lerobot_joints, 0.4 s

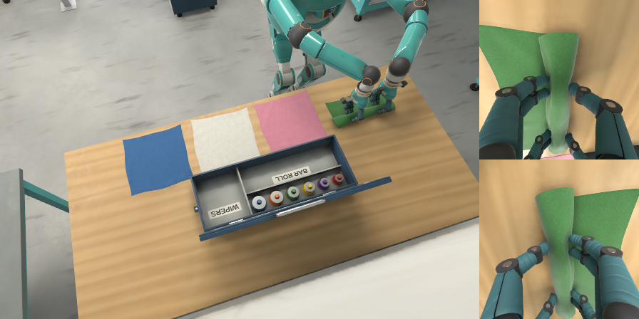R joints 130 35 -96 53 -75 79 45, 676 -62 30, 12 -1 -99, -99 1 -12, 29, tips 0 -23 146, 12 23 146, -12 23 147. L joints 123 37 -81 56 -87 85 46, 673 66 30, 13 1 -99, 99 -2 13, 29, tips 0 23 145, 12 -23 146, -12 -22 146. Torso joints 342. Base. Camera 1204 -707 1180, -38 10 -92, 29 96 -2
{"right_j1.pos": 129.5, "right_j2.pos": 35.2, "right_j3.pos": -95.9, "right_j4.pos": 53.3, "right_j5.pos": -74.7, "right_j6.pos": 79.2, "right_j7.pos": 44.6, "right_grip.pos": 23, "right_thumb_x.pos": 0.0, "right_thumb_y.pos": -23.5, "right_thumb_z.pos": 145.7, "right_index_x.pos": 11.5, "right_index_y.pos": 22.6, "right_index_z.pos": 146.4, "right_middle_x.pos": -11.5, "right_middle_y.pos": 22.6, "right_middle_z.pos": 146.9, "left_j1.pos": 123.1, "left_j2.pos": 36.9, "left_j3.pos": -81.2, "left_j4.pos": 56.5, "left_j5.pos": -87.4, "left_j6.pos": 85.0, "left_j7.pos": 45.7, "left_grip.pos": 23, "left_thumb_x.pos": 0.0, "left_thumb_y.pos": 23.0, "left_thumb_z.pos": 145.4, "left_index_x.pos": 11.5, "left_index_y.pos": -22.9, "left_index_z.pos": 146.5, "left_middle_x.pos": -11.5, "left_middle_y.pos": -22.3, "left_middle_z.pos": 146.4, "t1.pos": 341.9, "forward.pos": 0.0, "left.pos": 0.0, "turn_left.pos": 0.0}

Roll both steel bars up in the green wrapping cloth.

{"right_j1.pos": 131.5, "right_j2.pos": 36.5, "right_j3.pos": -95.6, "right_j4.pos": 55.3, "right_j5.pos": -75.1, "right_j6.pos": 79.8, "right_j7.pos": 45.9, "right_grip.pos": 38, "right_thumb_x.pos": 0.0, "right_thumb_y.pos": -33.4, "right_thumb_z.pos": 145.7, "right_index_x.pos": 11.5, "right_index_y.pos": 31.6, "right_index_z.pos": 146.4, "right_middle_x.pos": -11.5, "right_middle_y.pos": 31.6, "right_middle_z.pos": 146.9, "left_j1.pos": 124.8, "left_j2.pos": 38.3, "left_j3.pos": -80.8, "left_j4.pos": 58.6, "left_j5.pos": -87.5, "left_j6.pos": 85.8, "left_j7.pos": 46.8, "left_grip.pos": 38, "left_thumb_x.pos": 0.0, "left_thumb_y.pos": 33.0, "left_thumb_z.pos": 145.4, "left_index_x.pos": 11.5, "left_index_y.pos": -31.9, "left_index_z.pos": 146.5, "left_middle_x.pos": -11.5, "left_middle_y.pos": -32.3, "left_middle_z.pos": 146.4, "t1.pos": 342.0, "forward.pos": 0.0, "left.pos": 0.0, "turn_left.pos": 0.0}
